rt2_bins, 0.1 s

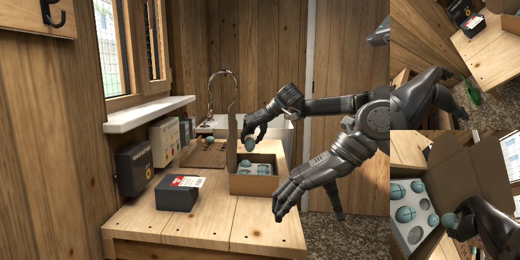R 557 -41 942, 27 -34 -90, 91 40 12, 23, tips 15 20 124, 15 72 126, 7 44 65, -10 42 58, -22 41 52. L 420 436 917, 0 0 -100, -100 0 0, 96, tips 15 12 123, 21 -106 124, 4 -106 125, -13 -107 122, -28 -104 102. Base. Camera 512 968 1209, 24 -95 -21, -97 -24 -5

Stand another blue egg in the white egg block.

0 131 143 121 116 128 146 234 128 128 128 128 128 128 128 128 128 128 128 128 128 128 128 128 128 128 128 128 128 0 128 128 128 128 128 128 128 128 128 128 128 128 128 128 128 128 128 128
